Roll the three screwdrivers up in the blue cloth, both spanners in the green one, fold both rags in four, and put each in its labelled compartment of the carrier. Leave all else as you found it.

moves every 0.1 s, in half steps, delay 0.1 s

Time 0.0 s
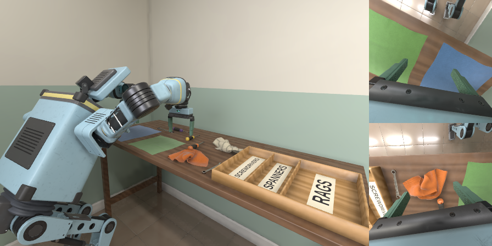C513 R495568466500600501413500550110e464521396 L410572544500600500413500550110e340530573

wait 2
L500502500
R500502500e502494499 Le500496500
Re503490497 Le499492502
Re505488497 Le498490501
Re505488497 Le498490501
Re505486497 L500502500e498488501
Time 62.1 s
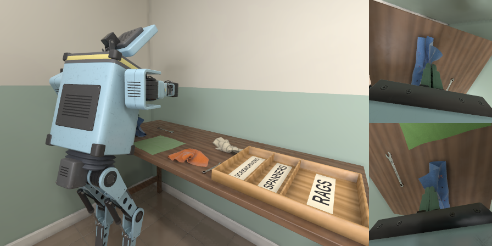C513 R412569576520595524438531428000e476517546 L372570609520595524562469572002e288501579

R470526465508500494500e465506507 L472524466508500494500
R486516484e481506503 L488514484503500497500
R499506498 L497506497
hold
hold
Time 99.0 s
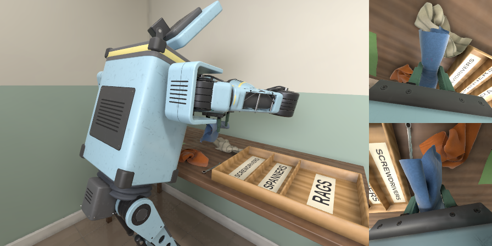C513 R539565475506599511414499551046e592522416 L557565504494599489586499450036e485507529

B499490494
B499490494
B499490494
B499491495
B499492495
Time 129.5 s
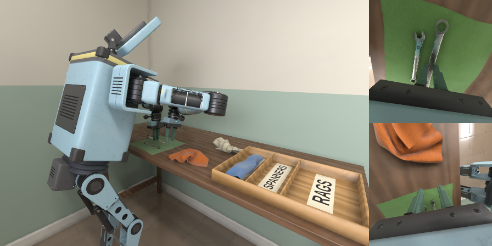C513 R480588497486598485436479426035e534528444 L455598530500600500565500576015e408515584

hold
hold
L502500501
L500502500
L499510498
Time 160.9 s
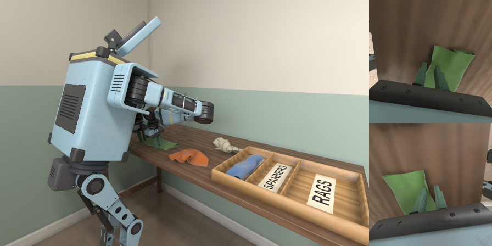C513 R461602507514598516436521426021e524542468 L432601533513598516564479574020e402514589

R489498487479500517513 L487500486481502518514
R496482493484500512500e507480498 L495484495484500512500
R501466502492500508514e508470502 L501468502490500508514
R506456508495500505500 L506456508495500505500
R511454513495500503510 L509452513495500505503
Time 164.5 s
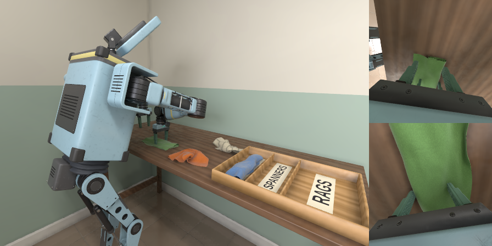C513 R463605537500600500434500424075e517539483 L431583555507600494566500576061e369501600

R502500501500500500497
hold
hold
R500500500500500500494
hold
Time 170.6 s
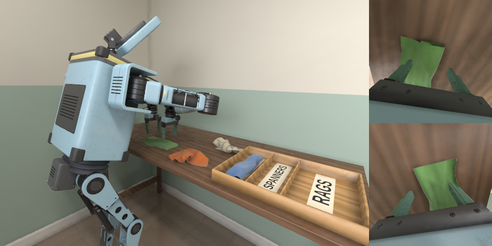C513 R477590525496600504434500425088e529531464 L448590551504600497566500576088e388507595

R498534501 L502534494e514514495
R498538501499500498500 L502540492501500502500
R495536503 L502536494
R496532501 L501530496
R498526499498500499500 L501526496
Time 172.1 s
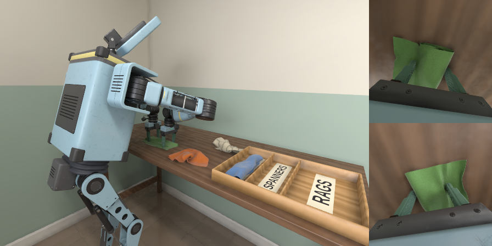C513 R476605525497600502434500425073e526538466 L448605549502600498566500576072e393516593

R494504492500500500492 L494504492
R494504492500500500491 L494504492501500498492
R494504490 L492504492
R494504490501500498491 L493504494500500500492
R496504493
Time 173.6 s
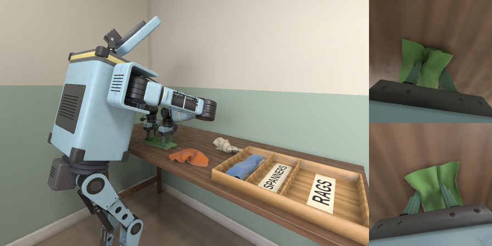C513 R474605523497600502435500424048e526538465 L446605547502600498567501575044e393515593

hold
hold
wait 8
R501502498500502500505 L499500502502496501505
R501498498 L501498502
R501494498 L501492502
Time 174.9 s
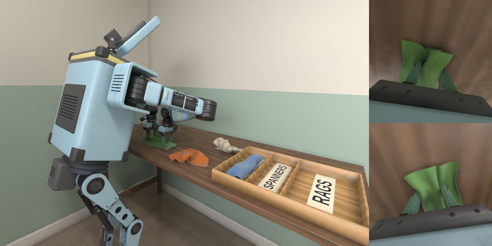C513 R474605523497600502435500424048e526538465 L446605547502600497566501575044e393515593

R500488500 L499488502
R500484500 L499484502
R500482500 L499482502
R501482498 L501482502
R501480498 L500480500
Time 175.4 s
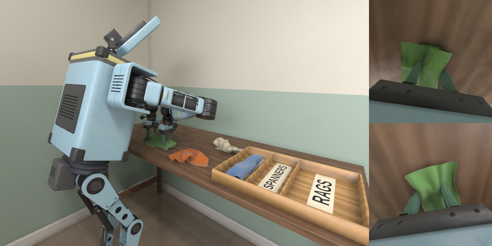C513 R474601523498600503435500424048e527537465 L446601547502600498566500575044e393513594

R501474498 L499474502
R502468501 L501466502
R502462501 L501460502
R502458501 L501458502
R502466501 L501466502e494474500
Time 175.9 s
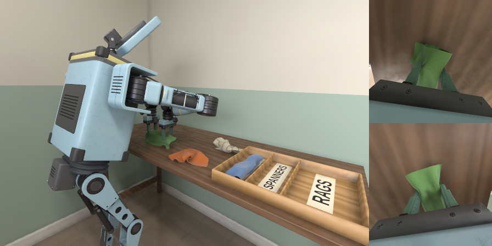C513 R474592523497600503435500424048e528533465 L446592547502600498566500575044e391508594

R502476501 L501476502e496480501
R500488500 L501488502e496490501
L499496502e498496501
hold
hold
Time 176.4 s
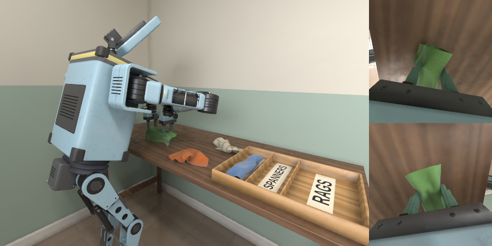C513 R474588523497600503435500424048e528530466 L446588547502600498566500575044e390504594

hold
hold
R501500498
hold
hold
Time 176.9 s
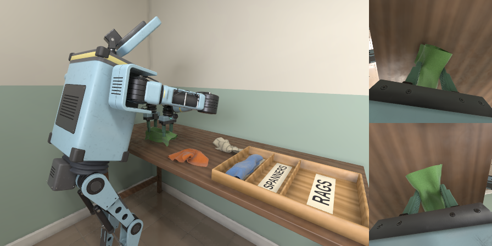C513 R474588523497600503434500424048e528530466 L446588547502600498566500575044e390504594

R501488496498508499500 L510488509501508498500
R503476495498518499500 L519476515501516498500
R503470495500522500500 L522470518500520500500
R502472492500522500500e503480495 L523472516502520501500
R502474492498522499500 L525474515502520501500
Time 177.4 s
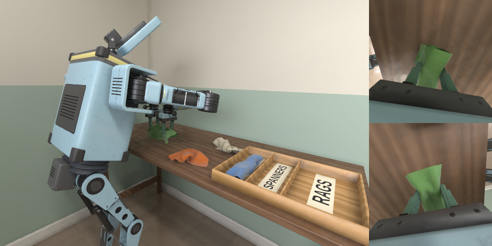C513 R475583523498600503425501433048e529528465 L450583549502600497575501566044e390503594

R502476494498524501500 L525476517500520500500
R500478494499524502500 L525480515501522498500
R500478494500524500500 L527480515502522499500
R500482494498524499500 L528482513502522501500
R502486494498524499500 L528486513500522500500
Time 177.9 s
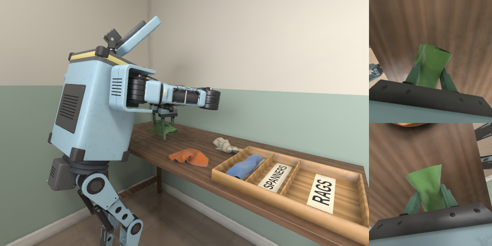C513 R475577521498600503413500452048e530525464 L457577553501600497588500548044e392501593

R499490496500526500500 L529490514501524498500
R499492496500528500500 L534492513501526498500
R497492495498530499500 L536492512502528499500
R497492495498532501500 L539492510502530499500
R497492497499534502500 L541492511501532498500
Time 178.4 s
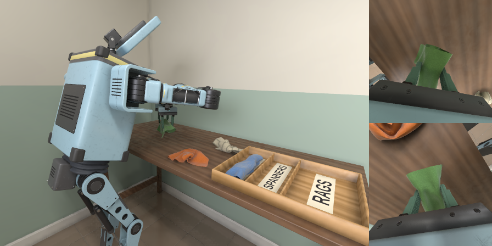C513 R475574520500600503403500476048e530524464 L465574555500600497597500523044e396502590

R496492499500536500500 L543492509500532500500e529502483
R496492499500536500500e498492506 L546494508500534500500e532502479
R496494501500536500500 L544494505501534498500e533506478
R497494503498536499500 L544492505501534498500e531506477
R495496503498536499500 L543496503501532498500
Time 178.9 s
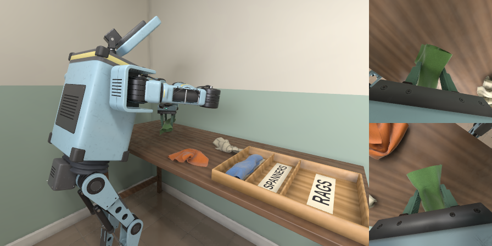C513 R474572521500600504400500508048e530523465 L477572557499600496600501490044e405503585

R497496503500534500500 L541496500501530498500
R497494505500532500500 L539494500501530498500
R497496505499528502500 L535496499501526498500
R497498505499524502500 L532498498501522498500
R497498505499522502500 L527498499501520498500
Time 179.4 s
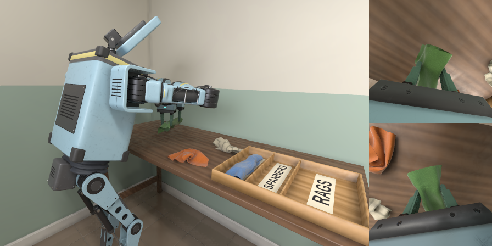C513 R474571522502600504407500537048e529523467 L486571556498600496593501463044e413506579

R495498505499518502500 L523498498501516498500
R495498503499512502500 L517498498501510498500
R496500501500508500500 L513498499501506496500
hold
L504500501501500498500
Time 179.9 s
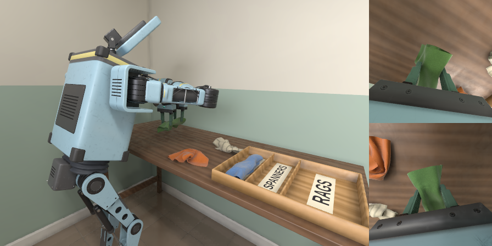C513 R474571523503600504413500548048e528523469 L490570556498600497587500451044e417507575

hold
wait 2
B500499500
B500498500
B500496499
B501494498
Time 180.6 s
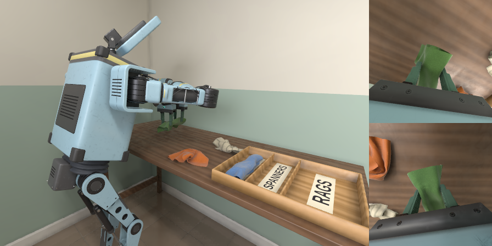C513 R474571523503600504413501549048e528523469 L491570555498600497587500451044e417507575

B501493498
B501492499
B501491499
B501491498
B501491498
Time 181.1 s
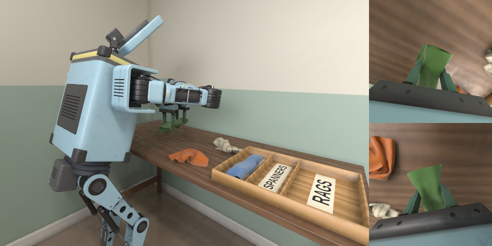C513 R477571520503600504413500549048e532523466 L494570553498600497587500450044e421507573

R498500499 B501490498
B501490498
B501490498
B501491498
B500492498
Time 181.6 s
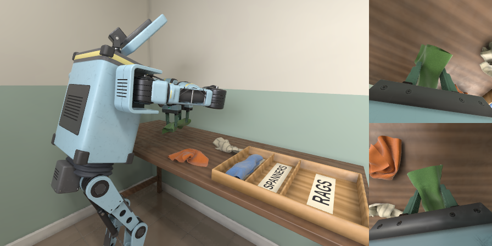C513 R482571517503600504413500550048e536523461 L500570549498600497586500449044e426507569

B500493498
B501494499
B501495499
L503500503 B500497499
hold
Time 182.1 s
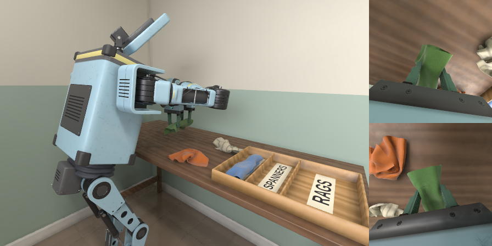C513 R486570514503600504413500550048e539523458 L503570546498600497586500449044e430507567

B500499500
B500498500
B501497500
B501496499
B501494498
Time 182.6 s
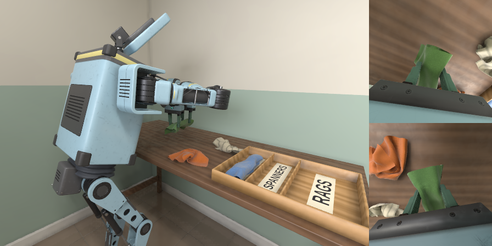C513 R486570513503600504413500550048e540523458 L504570545498600497586500449044e431507566

B500493498
B500492499
B501491499
B501490498
B501490497
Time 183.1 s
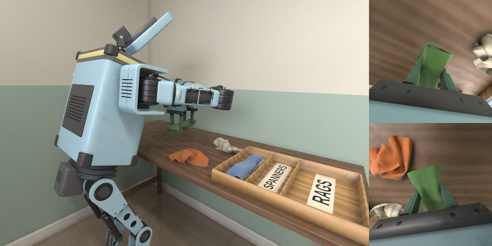C513 R490570510503600504414500551048e543523455 L507570542498600497586500448044e435507564

B501490498
B501490498
B501490498
B501491498
B501491498
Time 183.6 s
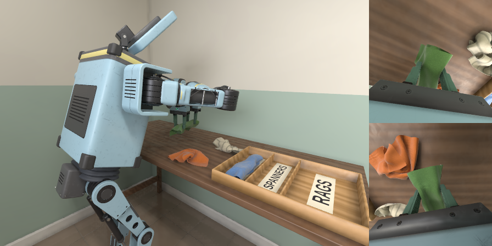C513 R495570506503600504414500551048e548523450 L513570538498600497585500448044e440507560

B501492498
R496500499 B501494499
B500495499
B500496499
hold
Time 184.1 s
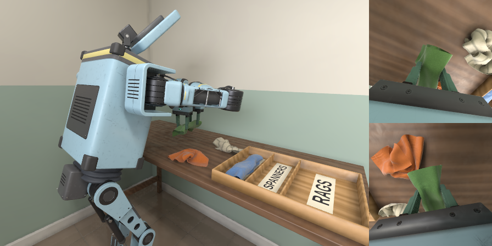C513 R498571504503600504415500552048e551523447 L517570535497600497585500447044e444507558

B500499500
B500498500
B501496499
B501493498
B501489498
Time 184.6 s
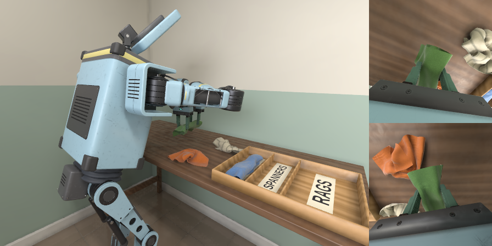C513 R499570503503600504415501552048e552523446 L517570534498600497585500447044e445507557

B501486498
B502484497
B502481496
B502478495
B502476495
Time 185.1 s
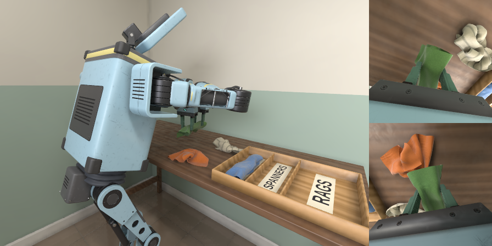C513 R506570497503600504415501553048e558523440 L525570529498600497584500446044e452507552

B502474494
B503472494
B503470494
B503468494
B503466493
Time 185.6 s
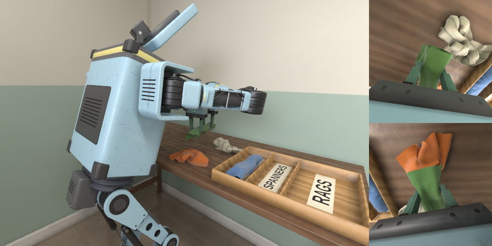C513 R519570486503600503416501555048e569523428 L538570517497600497583500444044e466507542

B503464492
B503463492
B504463492
B504462492
B504461492
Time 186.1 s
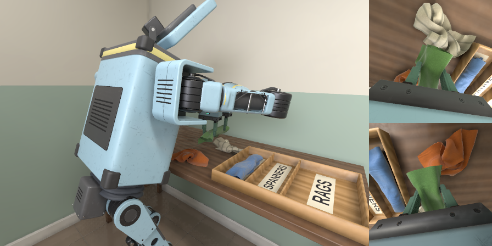C513 R536570471503600504418500557048e584523411 L556570501497600497581500442044e484507529

B503461492
B503461492
B504461492
B504462492
B504463492
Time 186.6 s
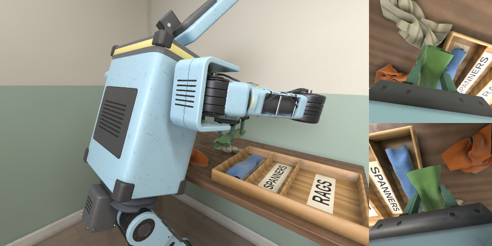C513 R553570454503600503420500560048e600523393 L574570484497600497579500439044e504507513

B503463492
B503464493
B503465493
B503467493
B503469493
